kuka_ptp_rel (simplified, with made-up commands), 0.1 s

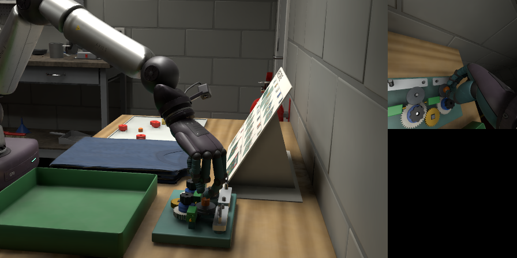R joints 17 39 -6 75 -11 32 24, 664 -249 89, 0 0 -100, 80 -60 0, 10, tips 15 34 125, 23 60 126, 7 60 125, -10 40 66, -21 39 59. Torso joints 566. Base. Camera 733 -1094 412, -11 97 -24, 99 11 2

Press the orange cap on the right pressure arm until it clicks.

PTP_REL {A1 0.06, A2 0.18, A3 0.00, A4 0.02, A5 0.01, A6 -0.21, A7 -0.01}
GRIP(0.6)
SET_index({index_x 0.0, index_y -1.4, index_z 0.0})
